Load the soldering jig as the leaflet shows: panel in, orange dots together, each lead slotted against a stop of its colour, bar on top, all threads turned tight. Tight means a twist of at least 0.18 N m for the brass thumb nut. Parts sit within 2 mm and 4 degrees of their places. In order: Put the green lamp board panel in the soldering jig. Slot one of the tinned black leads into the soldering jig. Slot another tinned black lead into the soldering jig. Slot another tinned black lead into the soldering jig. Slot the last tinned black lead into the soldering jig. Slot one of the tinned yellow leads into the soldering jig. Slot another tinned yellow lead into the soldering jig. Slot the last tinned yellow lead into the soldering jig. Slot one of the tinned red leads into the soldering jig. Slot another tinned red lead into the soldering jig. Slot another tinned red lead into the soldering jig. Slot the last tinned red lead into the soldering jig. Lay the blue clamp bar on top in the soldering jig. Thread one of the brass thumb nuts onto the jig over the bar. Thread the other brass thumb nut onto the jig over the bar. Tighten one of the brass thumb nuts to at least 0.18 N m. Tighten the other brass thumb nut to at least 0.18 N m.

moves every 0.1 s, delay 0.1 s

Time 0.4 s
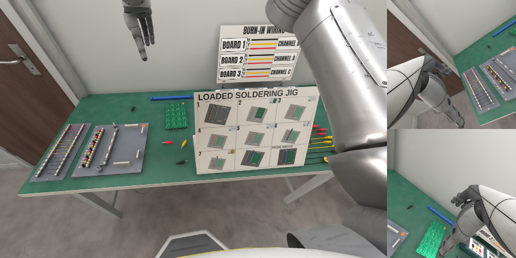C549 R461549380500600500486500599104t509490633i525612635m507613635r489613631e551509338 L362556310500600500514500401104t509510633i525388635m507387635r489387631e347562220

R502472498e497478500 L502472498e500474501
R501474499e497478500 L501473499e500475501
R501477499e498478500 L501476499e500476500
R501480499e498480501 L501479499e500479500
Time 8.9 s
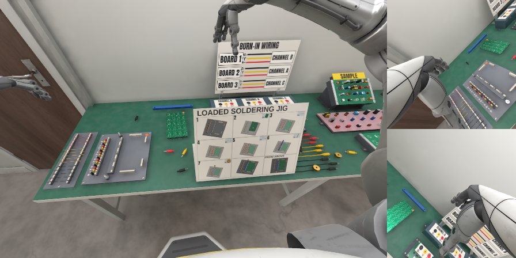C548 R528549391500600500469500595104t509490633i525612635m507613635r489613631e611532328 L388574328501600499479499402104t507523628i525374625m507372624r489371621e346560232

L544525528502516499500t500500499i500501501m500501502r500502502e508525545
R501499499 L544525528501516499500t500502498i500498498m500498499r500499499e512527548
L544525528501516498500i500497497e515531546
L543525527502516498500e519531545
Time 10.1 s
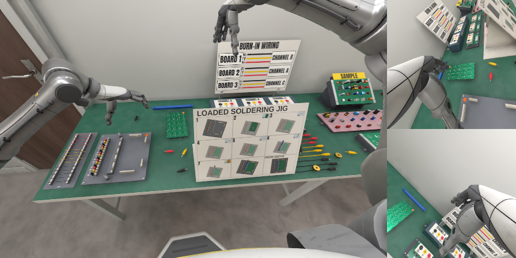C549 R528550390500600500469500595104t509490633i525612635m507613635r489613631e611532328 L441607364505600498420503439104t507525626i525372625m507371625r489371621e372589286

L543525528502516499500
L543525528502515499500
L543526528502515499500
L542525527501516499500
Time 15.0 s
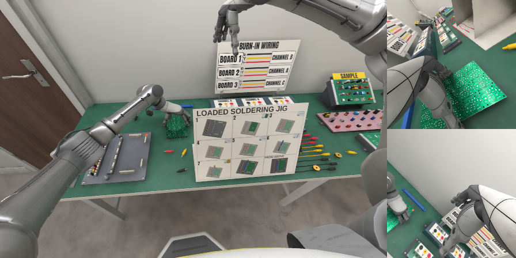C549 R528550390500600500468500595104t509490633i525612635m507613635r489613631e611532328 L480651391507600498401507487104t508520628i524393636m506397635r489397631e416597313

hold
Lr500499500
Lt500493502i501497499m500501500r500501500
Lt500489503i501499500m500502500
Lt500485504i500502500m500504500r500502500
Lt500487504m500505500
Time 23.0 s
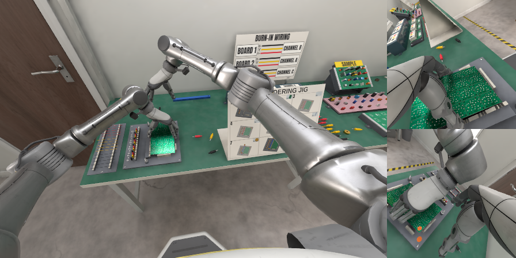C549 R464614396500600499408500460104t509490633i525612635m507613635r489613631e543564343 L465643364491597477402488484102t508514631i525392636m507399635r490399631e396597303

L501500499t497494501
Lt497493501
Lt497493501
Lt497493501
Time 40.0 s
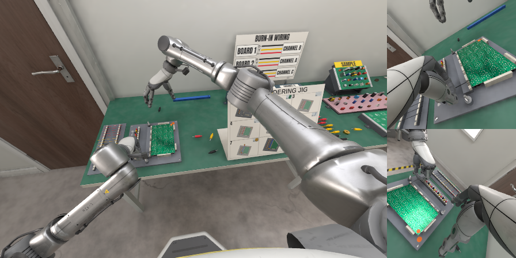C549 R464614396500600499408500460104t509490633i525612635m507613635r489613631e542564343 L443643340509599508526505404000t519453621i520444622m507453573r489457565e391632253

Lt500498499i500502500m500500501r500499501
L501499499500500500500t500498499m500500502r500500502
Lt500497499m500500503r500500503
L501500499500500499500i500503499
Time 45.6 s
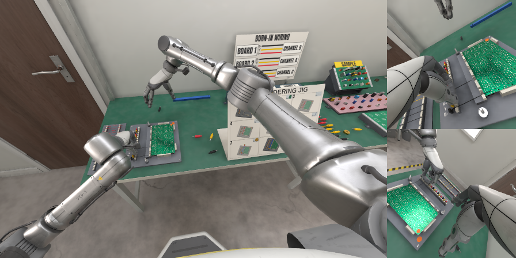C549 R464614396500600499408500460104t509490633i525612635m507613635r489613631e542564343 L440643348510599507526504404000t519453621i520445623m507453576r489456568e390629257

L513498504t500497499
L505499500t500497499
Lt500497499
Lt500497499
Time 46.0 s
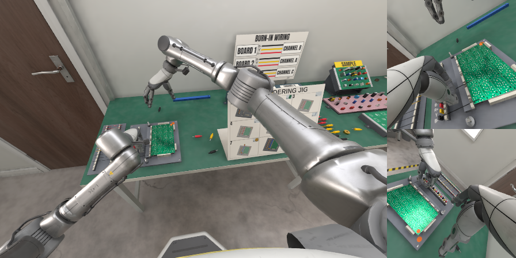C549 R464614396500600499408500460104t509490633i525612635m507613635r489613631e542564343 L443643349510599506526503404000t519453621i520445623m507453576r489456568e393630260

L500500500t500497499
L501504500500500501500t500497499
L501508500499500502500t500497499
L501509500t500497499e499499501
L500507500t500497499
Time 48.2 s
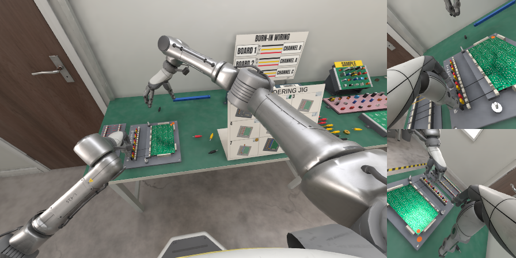C549 R464614396500600499408500460104t509490633i525612635m507613635r489613631e543564343 L427643345509599510523508403000t518461622i519438624m507453580r489456571e381625247

L448500481506503500500e471475449
L457502484505502500500e479478458
L467506488504502500500e488485468
L480510493
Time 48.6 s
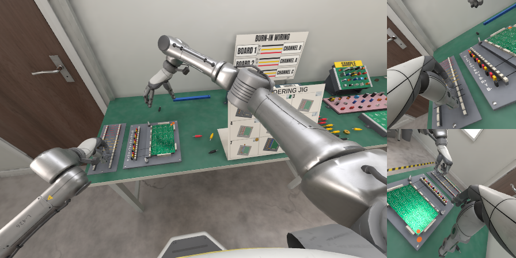C549 R464614396500600499408500460104t509490633i525612635m507613635r489613631e543564344 L407643338510598517519515403000t518461622i519438624m507453580r489456571e368615226

L491514496
L498516498
L500515499
L501509499
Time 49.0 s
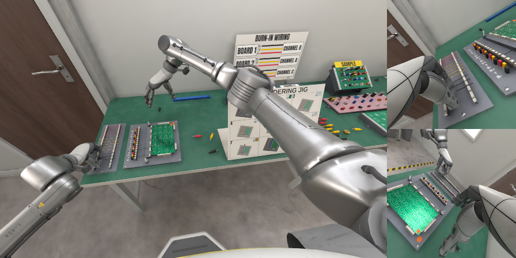C549 R464614396500600499408500460104t509490633i525612635m507613635r489613631e543564344 L401648336510598519517517403000t518461622i519438624m507453580r489456571e368614220

hold
hold
Lt500499500i500501501
Lt501496501i500504501
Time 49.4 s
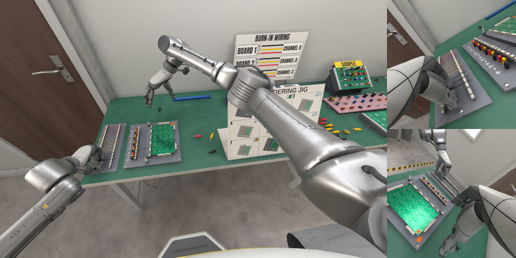C548 R464614396500600499408500460104t509490633i525612635m507613635r489613631e543564344 L401650336510598519518517403000t518461622i519439623m507453580r489456571e369616219

hold
Lt501495500i501504500
Lt500497498i500503498
L501500499t501488494i502512493m500500498r500500498
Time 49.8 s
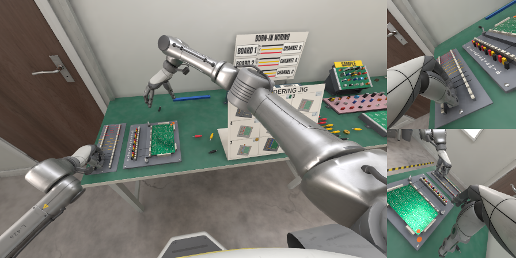C549 R464614396500600499408500460104t509490633i525612635m507613635r489613631e543564344 L401650336510598519518517403000t518457623i519442624m507453580r489456571e369616219

Lt502479489i504520486m500500496r500500497
Lt503476487i506523483r500500497
Lt502480490i504519487m500500497r500500497
L501500500t502483492i504516490m500500497r500500497
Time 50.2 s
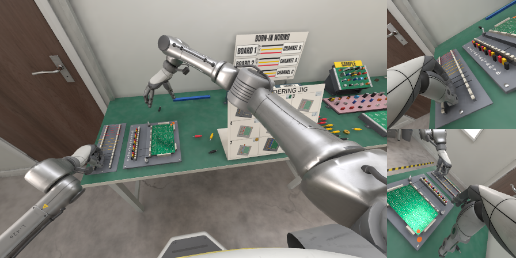C548 R464613396500600499408500460104t509490633i525612635m507613635r489613631e542564344 L401650336510598519518517403000t519453620i520445622m507453577r489456568e369615220

L501492500t501487494i503513492m500500497r500500497
L505483501t501490496i502510495m500500497r500499497
L518479509499499500500t500493498i501507497m500499498
L533482517497498500500t500497500i501503499m500499500r500499500
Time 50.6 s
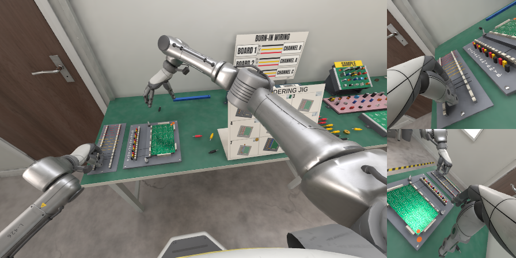C549 R464614396500600499408500460104t509490633i525612635m507613635r489613631e543564344 L401647337510598519518517403000t519454621i520445622m507453573r489456565e368614221

L544489524495497500500t500498500i501503499m500500502r500500502
L548495526495497500500m500501503r500500503
L550498526495497500500t500497499
L550498525496497500500t500497499i500504498m500500502
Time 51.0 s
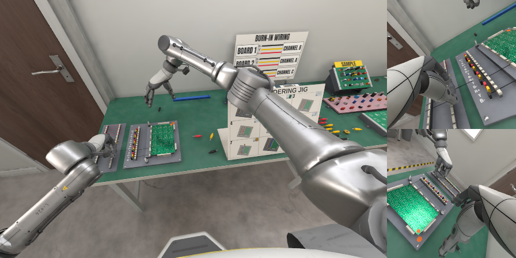C549 R464614396500600499408500460104t509490633i525612635m507613635r489613631e543564343 L419643346510599513522511403000t519454622i520445623m507453575r489455566e378623245

L548498525496498499500t500497499r500501501e532510552
L544498523496498499500t500497499e530505547
L535499518496498500500t500497499
L525499512t500497499
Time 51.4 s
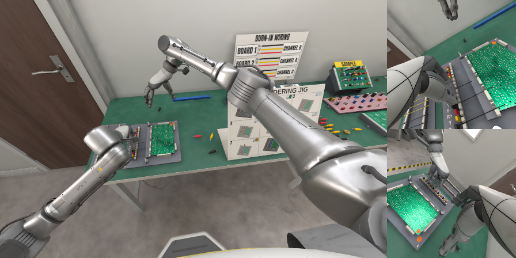C549 R464614396500600499408500460104t509490633i525612635m507613635r489613631e542564343 L437643356510599507526505403000t519454622i520445623m507453576r489456567e390627264

L513498506t500497499
Lt500497499
Lt500497499
Lt500497499
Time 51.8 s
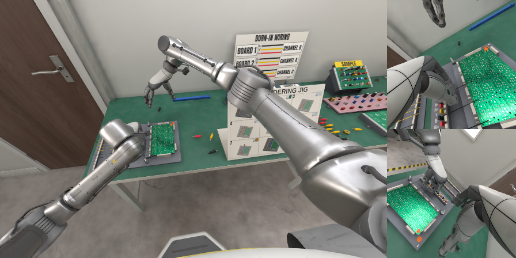C549 R464614396500600499408500460104t509490633i525612635m507613635r489613631e542564343 L442643359509599506526503404000t519454622i520445623m507453576r489456567e393627267

L500500499500499500500t500497499
L500505500499497500500t500497499
L500509500499496501500
L500509500
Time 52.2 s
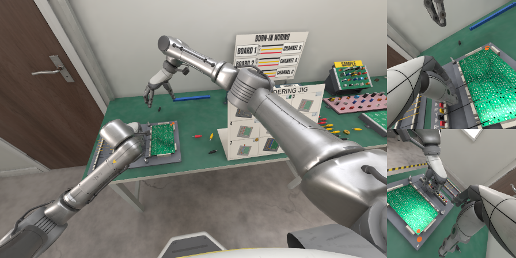C549 R464614396500600499408500460104t509490633i525612635m507613635r489613631e542564343 L442644359509599506529503404000t519454622i520445623m507453576r489456567e394628266

L500507499
L500504499
L500502499t500497499
Lt500499499i500501499m499500501r500500501
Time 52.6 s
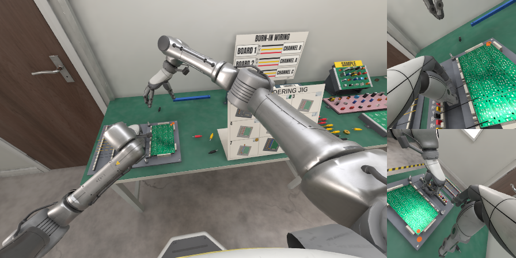C549 R464614396500600499408500460104t509490633i525612635m507613635r489613631e542564343 L441647359509599506530503405000t519454622i520445623m507453576r489456567e394629265

Lt499504500i499497500m499500502r500500503
L500499499t499506501i499494501m500501503r500500504
Lt499507501i499494501m500500502
Lm500500502
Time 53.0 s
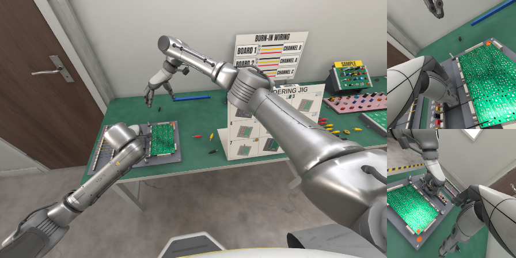C549 R464614396500600499408500460104t509490633i525612635m507613635r489613631e542564343 L441648359509599506530503405000t519457622i519442623m507453578r489456570e394629265

Lt500502500
hold
hold
L498489498
L492482495501500500500
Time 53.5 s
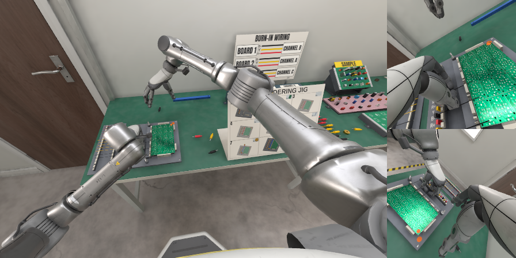C549 R464614396500600499408500460104t509490633i525612635m507613635r489613631e542564343 L441647359509599506530503405000t518461622i519439624m507453580r489456572e394628265

L475484488503502500500
L459493480504504500500e465490464
L449499475505505500500e458486451
L446500473506505500500e460483446
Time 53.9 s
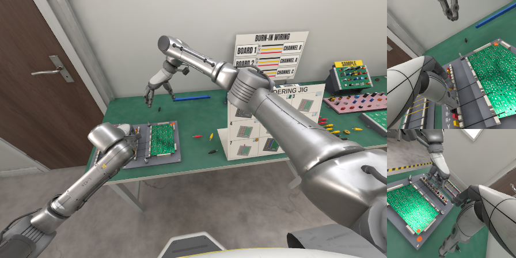C549 R464614396500600499408500460104t509490633i525612635m506613635r489613631e542564343 L431642354509599509527506404000t518461622i519439624m507453580r489456572e386626258

L446500474506504500500e464480444
L449500475505504501500
L457501479505504501500
L466505483504503500500
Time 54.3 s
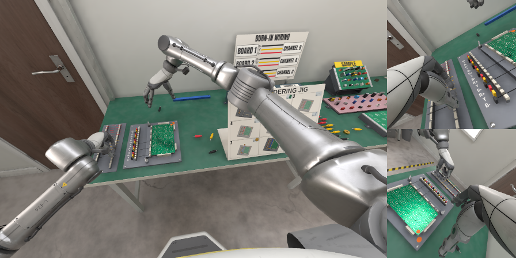C549 R464614396500600499408500460104t509490633i525612635m507613635r489613631e543564344 L408643344509598516520514403000t518461622i519439624m507453580r489456572e369616231

L479510490502502500500
L490514495
L498516498
L501515499
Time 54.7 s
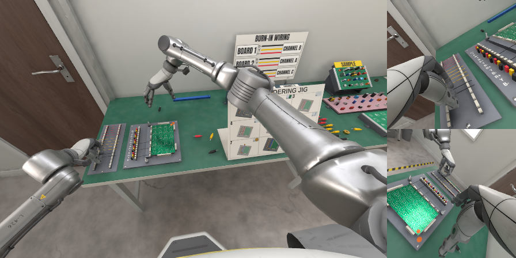C549 R464614396500600499408500460104t509490633i525612635m507613635r489613631e543564344 L400647340510598519517517403000t518461622i519439624m507453580r489456572e368615224

L501508499
hold
hold
Lt500499500i500501500
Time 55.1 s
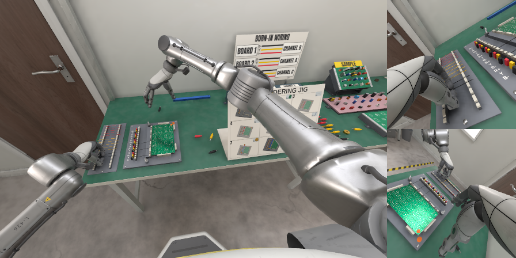C548 R464614396500600499408500460104t509490633i525612635m507613635r489613631e543564344 L399650340510598519518517403000t518461622i519439623m507453580r489456572e369616223

Lt501495500i501504500
L501500499
Lt501495500i500504500
Lt500496498i500503498r500500499
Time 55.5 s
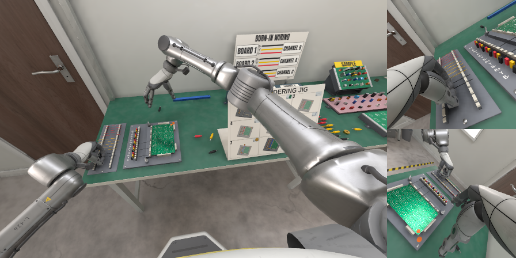C549 R464614396500600499408500460104t509490633i525612635m506613635r489613631e543564344 L399651340510598519518517403000t518457622i520442623m507453580r489456572e369616223

Lt501487493i502513492m500500497r500500497
Lt503478488i505521485
Lt502477488i503522485m500500496r500500497
Lt502482492i501516489m500500497r500500497
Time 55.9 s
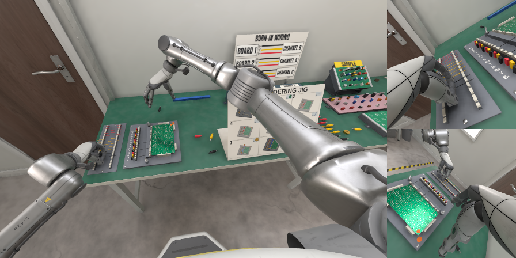C548 R464614396500600499408500460104t509490633i525612635m507613635r489613631e543564344 L399650340510598519518517403000t519453620i523446621m507453577r489456569e369616223

L501499500t501485494i502514492m500500497r500500497
L502491500t501489496i502510495m500500497r500500497
L506482502t500492498i501507497m500500497r500499498
L519479511499499500500t500496499i501504498m500499499
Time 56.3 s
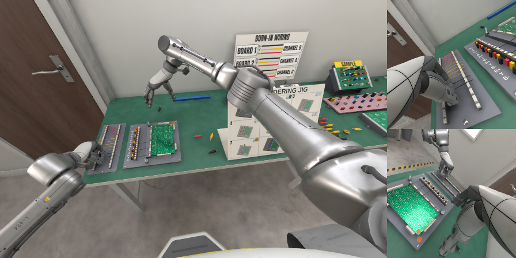C549 R464614396500600499408500460104t509490633i525612635m507613635r489613631e543564344 L400649340510598519518517403000t519453621i520445622m507453574r489456565e369615224

L533483522497498500500t500498500i501502500m500500501r500499501
L544491529496497500500m500500503r500500502
L548496532495497499500t500498499i500503499r500501502
L549498531495497499500t500497499i500504498m500500502r500501502
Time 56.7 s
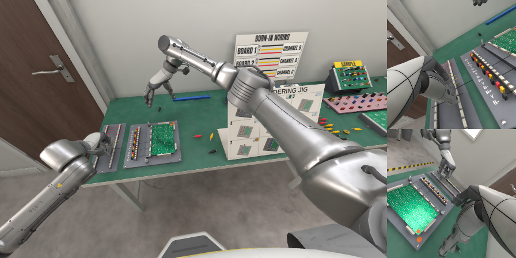C548 R464614396500600499408500460104t509490633i525612635m507613635r489613631e543564344 L411643348509598516520514403000t519453622i521445623m507453574r489455565e372619239

L548497531495498500500e531509558
L547498529496498500500m500500501e532505554
L543498528496497500500
L535499522497498500500
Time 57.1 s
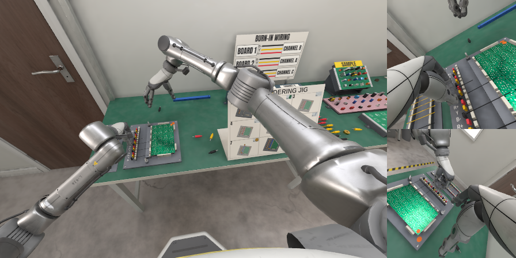C549 R464614396500600499408500460104t509490633i525612635m507613635r489613631e543564343 L432643362510599508525506403000t519454622i520445623m507453576r489456567e388624266

L525498515498499500500
L513499507
hold
hold
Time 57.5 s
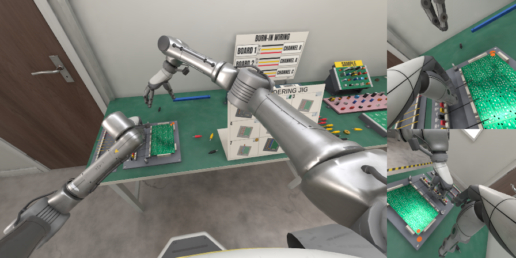C549 R464614396500600499408500460104t509490633i525612635m507613635r489613631e542564343 L440643367510599506526503404000t519454622i520445623m507453576r489456567e394625272

hold
L500504500500499500500
L499508500500499501500
L499509500
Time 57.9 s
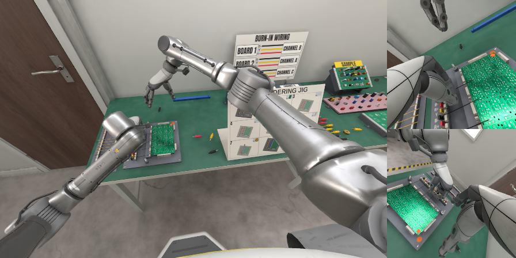C549 R464614396500600499408500460104t509490633i525612635m507613635r489613631e543564343 L440644368510599506527503404000t519454622i520445623m507453576r489456567e394625272

L499507499
L500504499
L500502499m500500501
L500500499t500499499i500501499m500500502r500500501
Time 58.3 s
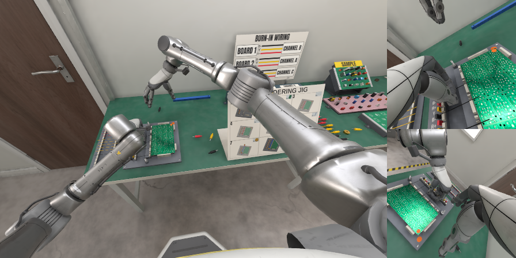C549 R464614396500600499408500460104t509490633i525612635m507613635r489613631e543564343 L440647368509599506527503404000t519454622i520445623m507453576r489456567e394626271

Lt499503500i499497500m500500502r500500503
Lt499506501i499494501m500500502r500500504
Lt499507501i499494501m500500502
Lm499500502
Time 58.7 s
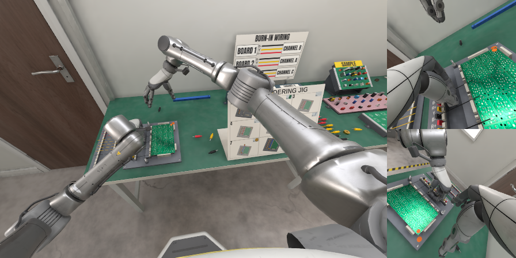C549 R464614396500600499408500460104t509490633i525612635m507613635r489613631e543564343 L439647368509599506527503404000t519456622i519442623m507453578r489456570e394626271

Lt500502500
hold
hold
L499490498
L495483496
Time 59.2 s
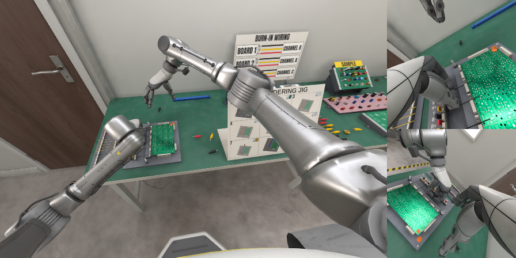C549 R464614396500600499408500460104t509490633i525612635m507613635r489613631e543564343 L439647368509599506527503404000t518461622i519439624m506453580r489456571e394626271

L482485488502501500500
L468492480504502500500e471494472
L458497473505503500500
L455499472505503500500
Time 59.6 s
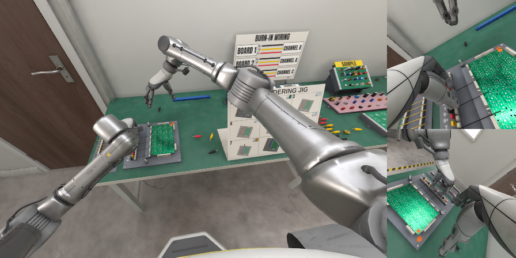C549 R464614396500600499408500460104t509490633i525612635m507613635r489613631e542564343 L432643363509599508526506404000t518461622i519439624m506453580r489456572e387624265

L455500472504503500500
L456500473504503500500
L457500473504503500500
L460500475504503500500
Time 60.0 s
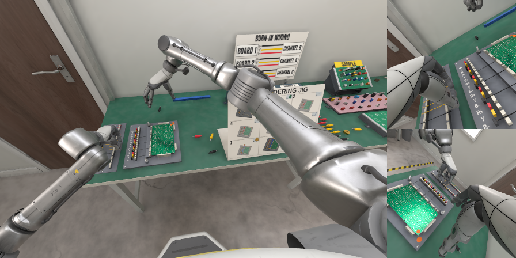C549 R464614396500600499408500460104t509490633i525612635m507613635r489613631e543564343 L414642353510598514521512403000t518461622i519439624m506453580r489456572e374620246

L468503480504502500500
L478507486
L489511492
L495513496501500501500e501501493
